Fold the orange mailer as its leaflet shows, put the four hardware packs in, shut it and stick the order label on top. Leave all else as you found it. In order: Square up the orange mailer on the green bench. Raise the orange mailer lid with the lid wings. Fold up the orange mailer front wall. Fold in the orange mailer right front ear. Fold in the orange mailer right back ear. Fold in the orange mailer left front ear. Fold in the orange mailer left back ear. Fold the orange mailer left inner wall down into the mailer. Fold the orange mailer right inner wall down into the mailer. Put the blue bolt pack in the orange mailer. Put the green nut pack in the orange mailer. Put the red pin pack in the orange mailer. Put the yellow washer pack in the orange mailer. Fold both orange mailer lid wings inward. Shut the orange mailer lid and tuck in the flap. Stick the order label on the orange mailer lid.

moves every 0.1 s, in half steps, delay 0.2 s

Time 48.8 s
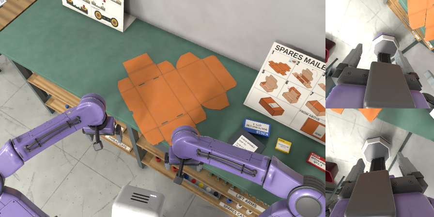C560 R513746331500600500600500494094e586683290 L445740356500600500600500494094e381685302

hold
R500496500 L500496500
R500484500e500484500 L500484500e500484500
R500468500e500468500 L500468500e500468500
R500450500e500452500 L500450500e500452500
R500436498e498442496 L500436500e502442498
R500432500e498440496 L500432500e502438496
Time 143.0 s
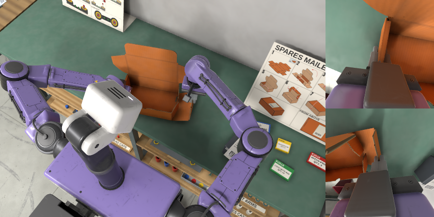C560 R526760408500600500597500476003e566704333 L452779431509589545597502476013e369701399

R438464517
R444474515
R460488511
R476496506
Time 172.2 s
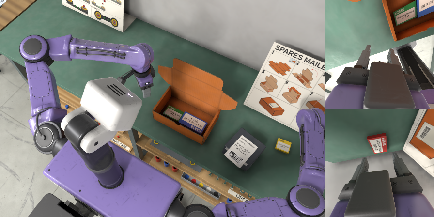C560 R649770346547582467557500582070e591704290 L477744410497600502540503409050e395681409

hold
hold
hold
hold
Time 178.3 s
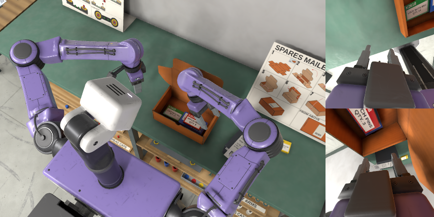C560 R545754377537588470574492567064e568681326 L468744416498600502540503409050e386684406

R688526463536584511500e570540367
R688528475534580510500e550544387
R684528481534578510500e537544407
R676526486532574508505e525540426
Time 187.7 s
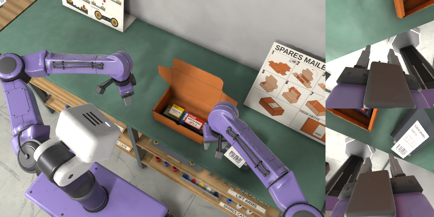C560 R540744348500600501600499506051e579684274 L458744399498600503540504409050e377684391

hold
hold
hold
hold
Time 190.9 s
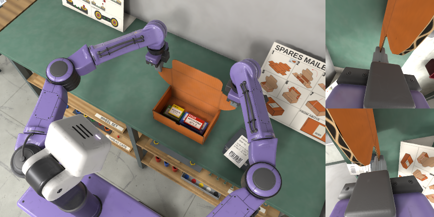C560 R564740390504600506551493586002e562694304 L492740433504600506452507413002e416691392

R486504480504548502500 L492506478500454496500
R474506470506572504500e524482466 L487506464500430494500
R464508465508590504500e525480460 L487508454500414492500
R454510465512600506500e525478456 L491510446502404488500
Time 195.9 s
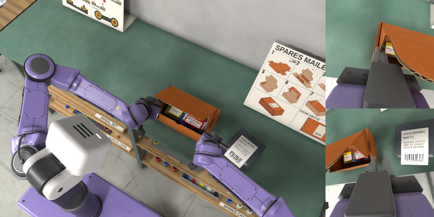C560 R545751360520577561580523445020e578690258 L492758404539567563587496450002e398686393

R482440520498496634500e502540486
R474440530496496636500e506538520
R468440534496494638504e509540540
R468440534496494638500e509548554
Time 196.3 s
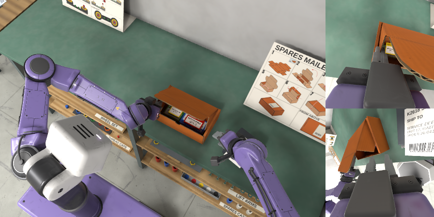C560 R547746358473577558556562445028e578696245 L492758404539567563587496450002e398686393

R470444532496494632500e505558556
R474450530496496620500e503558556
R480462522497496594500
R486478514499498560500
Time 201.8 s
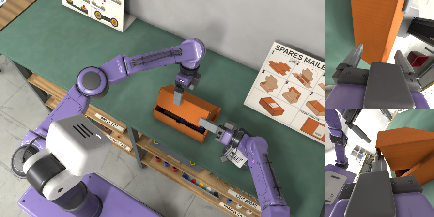C560 R531745376415500552536571560002e576725267 L516737399489598482449479417093e444685379

L492550496504500498500
L490566494504500498500
L492560492502500498495
L494540494
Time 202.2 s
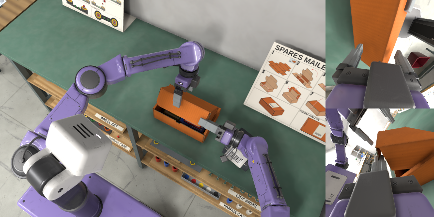C560 R531745376415500552536571560002e576725267 L515741399490598483449480417093e442685380

hold
hold
R500500500500502498511
hold
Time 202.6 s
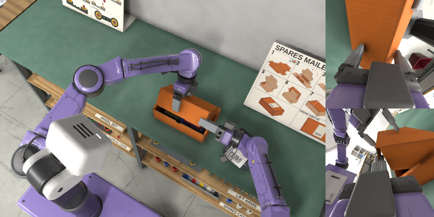C560 R531745376415500552536571560002e576725267 L514748398491598484449481416088e440687382

hold
hold
R504500500
R524500488
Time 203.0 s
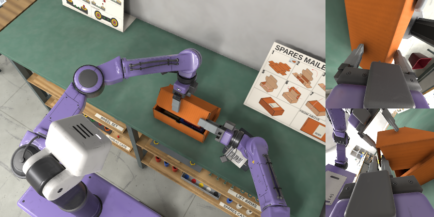C560 R531745376415500553537571560013e576724266 L514747398490598484449481416088e440687382

R548500473 L502502502502500500500
R571500457 L504504506506500498500
R579500451 L506506510512500494483e488502508
R561500461 L506512512520500488500
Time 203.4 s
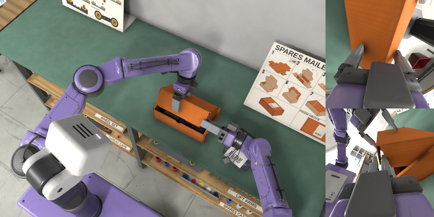C560 R533745375415500553537571560013e576724265 L514748398490598483449481416088e440687382

L506518510528500482480
R512500492 L500526502536500477500
L496530496540500475500
L492536490542500475497
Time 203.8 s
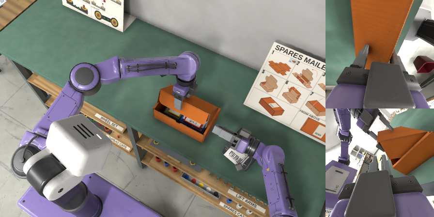C560 R544745368415500553537571560013e577722260 L515749399496600494448493415062e437686384

L492538488540500475490
L490540486538500477500e460484511
L490540484530500482511
L486534478506500496500
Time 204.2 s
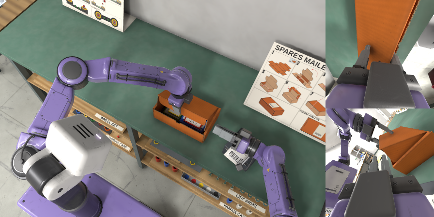C560 R544745368415500553537571560013e577722260 L515753398508599514449516416054e428682387

L486524474480502512522
L486518476464502523500
L490516482460500525500
L492520486464500521500
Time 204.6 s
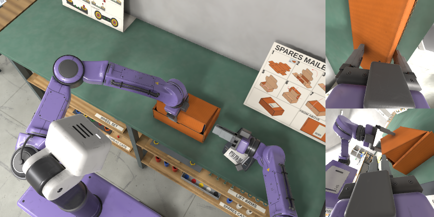C560 R544745368415500553537571560013e577722260 L512758395513597521449524417085e425681387

L494520490470500516500
L496526494480500512500
L498526496
L498524496494500504500
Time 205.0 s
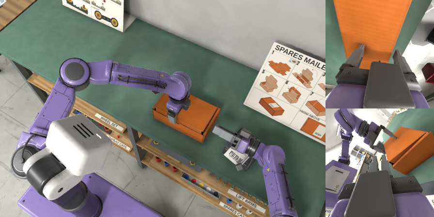C560 R544745368415500553537571560013e577722260 L511760393503600505448506415084e428685387

hold
hold
hold
R504502490500500500503 L492472512e488494502
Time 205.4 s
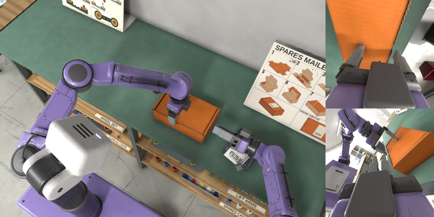C560 R544745368415500553537571560013e577722260 L511763393501600501448501415084e430687387

R508504478500500496506 L484442530496500502472e480486504
R510504466496500468500 L465428572e462486511
R509504456489500436504 L448436609498500500460
R511504450483500402500 L436458629500500500472
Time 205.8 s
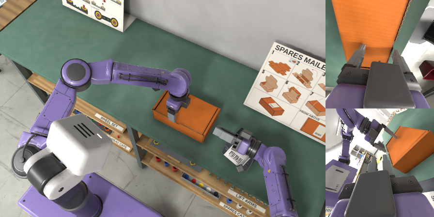C560 R545746367415501553538571560019e577722259 L510759395500600500448500415063e429686387

R513508446476500380504 L436472625
R519510444474500366500 L453484589
R523510442474500358505e501438464 L475490550
R529512440474500354500e500454488 L490496518
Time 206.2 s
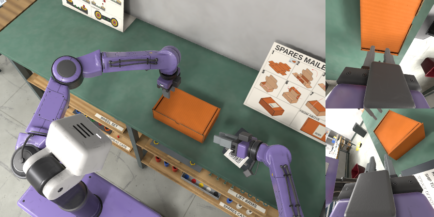C560 R546747359427547550568549554027e579711250 L501752414500600500448500415028e422685390

R535512442474502352504e502464516
R537512447474502352500e507470550
R537512453476502356504
R535514464478502368500
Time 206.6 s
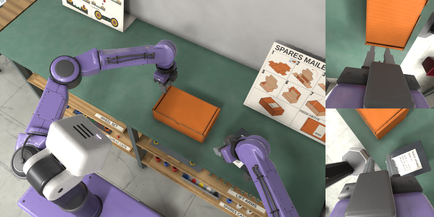C560 R549749349482590539586495552036e579702245 L499751418500600500448500415028e420685390

R534518474480500384500
R526522490487500418500
R518524504
R510520508
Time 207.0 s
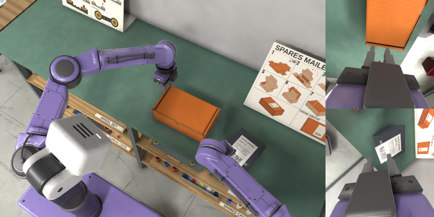C560 R554752343539587529569451554040e579698258 L499751418500600500448500415028e420685390

R506514504498500492503
R502506500
hold
hold
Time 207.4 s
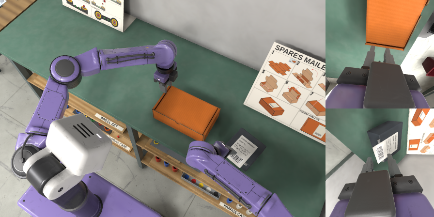C560 R556755344556578526558440555043e579698266 L499751418500600500448500415028e420685390

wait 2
R516522508500498500500
R530542516500496500500e504532488
R540556519e504536488
R538552517500496502500
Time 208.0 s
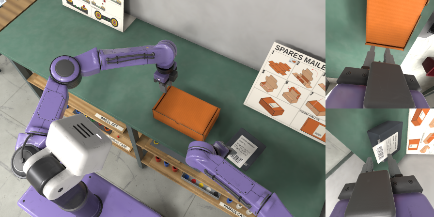C560 R557755344557578526557440556043e579698266 L499751418500600500448500415028e420685390

R528526514
R514498508500498500491
R506478504
R502472502500500500480
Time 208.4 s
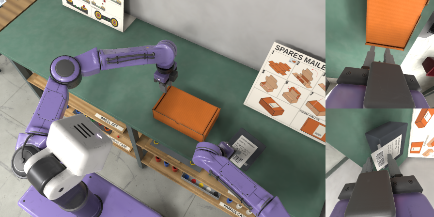C560 R563763347556578527556440557043e579703265 L499751418500600500448500415028e420685390

R500478500
R498486498500500500500
hold
hold
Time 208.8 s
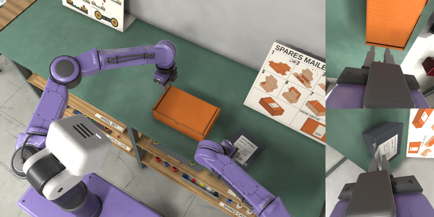C560 R563760347556578527556440557014e579701264 L499751418500600500448500415028e420685390

hold
R500500500500500500486
hold
hold
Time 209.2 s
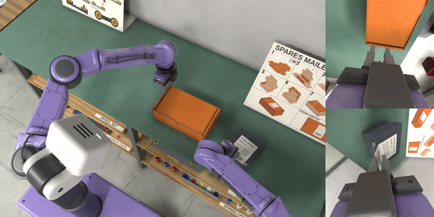C560 R563759347556578527556440557014e579701264 L499751418500600500448500415028e420685390

hold
hold
hold
R506474506
R514446514
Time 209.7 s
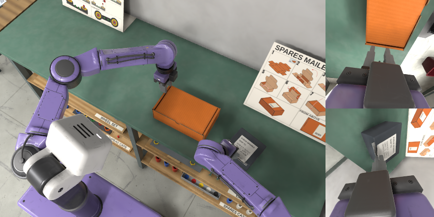C560 R563759347556578527556440557000e579701264 L499751418500600500448500415028e420685390

R520412528
R519398540e496468516
R493402562500494500500
R463416581498490502500
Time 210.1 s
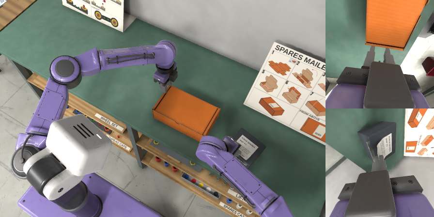C560 R565753349556578527556440557000e579698264 L499751418500600500448500415028e420685390

R427440599496484502500
R406462609496482504500e462468621
R392478614496482504500e450476629
R388486616496482504500e440486629
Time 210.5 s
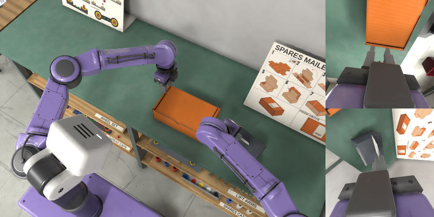C560 R563740357555579528555441559000e577692273 L499751418500600500448500415028e420685390

R388490614496482504500e432492623
R390492612498482504500e428498613
R397496605498482504500e425504601
R407502601498484504500e425512591
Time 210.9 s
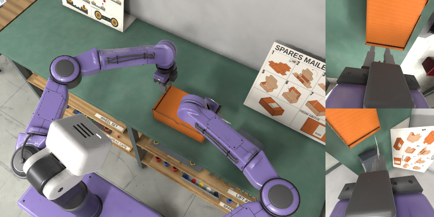C560 R545736377550581531549444567000e568689294 L499751418500600500448500415028e420685390

R421508593e427518579
R435512581
R457512555
R476508530502498500500
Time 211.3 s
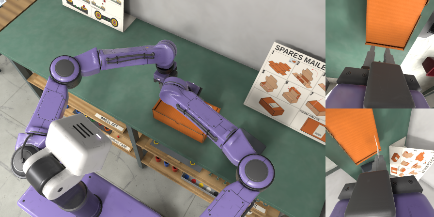C560 R531735392546582533545446571000e556690309 L499751418500600500448500415028e420685390

hold
hold
hold
hold
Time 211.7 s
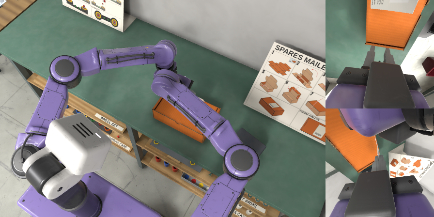C560 R524737401545583534544446572000e550691315 L499751418500600500448500415028e420685390

R496504494508500496500
R494510490514500492500
R494522488
R496532490
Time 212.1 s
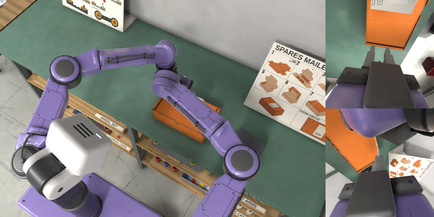C560 R524737401545582535544446572000e550691315 L499751418500600500448500415028e420685390

R490540482e506516498
R482542470e508516496
R477544462e508514496
R475546460e508514496 L504500498
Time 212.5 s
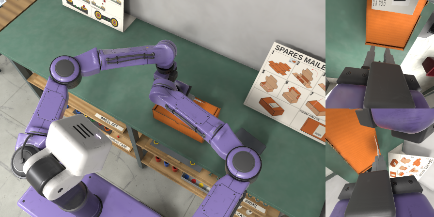C560 R523741399548578539542440569000e552692314 L499751418500600500448500415028e420685390

R479552464e506518498 L524504488
R482556470e504522500 L550512473
R488558478e504526500 L575518459
R492554484500500500500 L595524447500498500500
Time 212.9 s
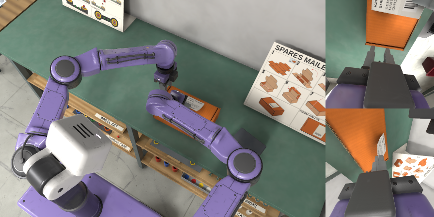C560 R520748393548578540542440568000e553695313 L499751418500600500448500415028e421685390

R496538490 L603528441e596532465
L601534439
L587540441
R500502500 L571544447
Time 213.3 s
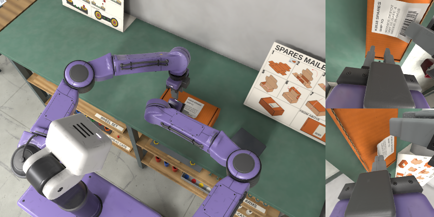C560 R518757390548578539542440568000e553698313 L512754411500600500448500414028e433688386

L545544461
R500500500500500500514 L524542478
R500498502 L508530492
R498494502 L502518498500500500500
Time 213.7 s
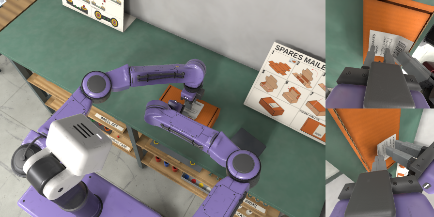C560 R518758390548578540542440568000e553699314 L525761402500600500448500414028e445693380

R488474492
R480454480500500500505
R499442460e518462480
R529442444500500500506e541462455 L500514498
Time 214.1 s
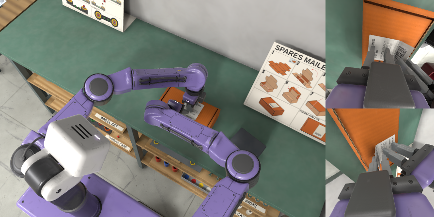C560 R517757390548578540542440568014e553698314 L526763401500600501449501414028e446694379

R563440427e565462427 L498500494
R581436417498500500505e575464409 L494484488
R583436415e573468401 L486470472
R575442419e563474403 L475464458
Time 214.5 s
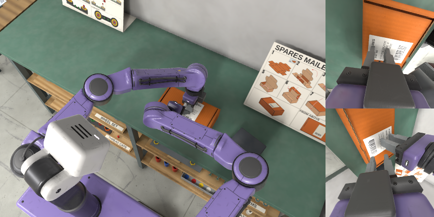C560 R519748382548578540541439568025e558692308 L526763401500600501449501414029e446694379

R551458441e543486429 L471480454
Re521494462 L473508460
L484532476
L492542490
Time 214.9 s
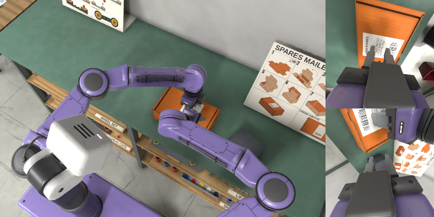C560 R531739370548578540541440569030e568688294 L523758396500600500448500414028e442689381

L496534496
hold
hold
hold
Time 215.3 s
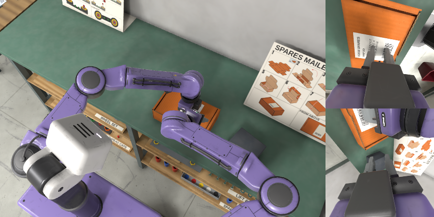C560 R532738369548578539541440569030e569688292 L521763393500600500449500414028e440690383

R502502502
hold
hold
hold
R504500502
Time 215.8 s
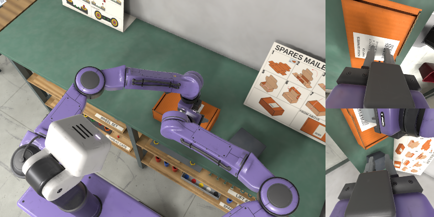C560 R532737368548578539541440569030e569688292 L521763393501600501449501414029e440689383

hold
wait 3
R512494500500500500519 L496472500
R524486496500500500540 L488432504496500502537e484470502
R538478489500500500527 L458396519e452448513
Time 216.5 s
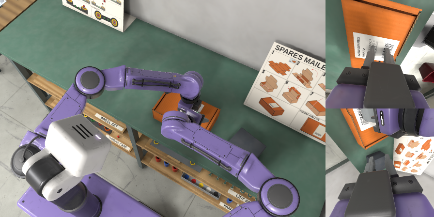C560 R533737368548578539541440569030e569688292 L521763393501600501449501414029e440689383

R542472485502500500524 L426380531498500500540e418438523
R542470483 L401392541500500500528e398440527
R538472487 L395414545e396452525
R528482492 L422444535e424468515
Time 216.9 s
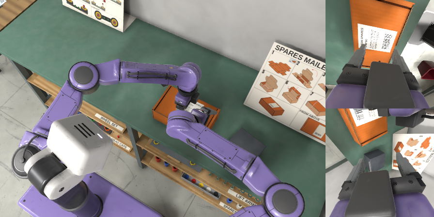C560 R538735367548578539541440569094e572688287 L517751395500600500449500414077e434683384

L454472521e458486509
hold
hold
hold
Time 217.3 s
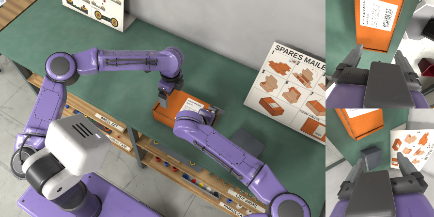C560 R542731365548578540541440568094e574688282 L503740401501600500449500414093e421677387

hold
hold
hold
R498500500
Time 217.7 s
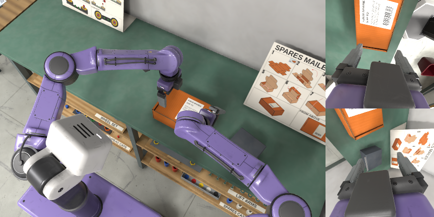C560 R543731365548578540541440568094e574688282 L503740401500600500449500414093e420677388

R496500500
hold
hold
hold
hold
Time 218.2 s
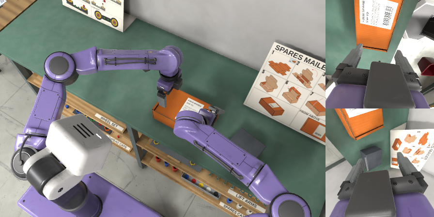C560 R542731365548578540541440568094e574688282 L502740401500600500449500414093e420677388

hold
hold
hold
hold
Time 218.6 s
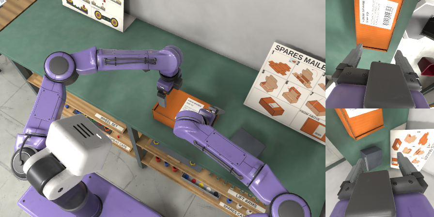C560 R542731365548578540541440568094e574688282 L502740401500600500449500414093e420677388

hold
hold
hold
hold
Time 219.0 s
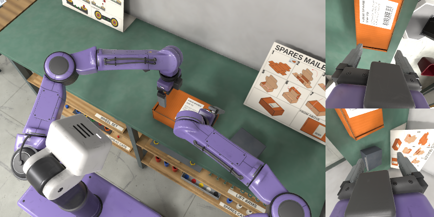C560 R542731365548578540541440568094e574688282 L502740401500600500449500414093e420677388

done
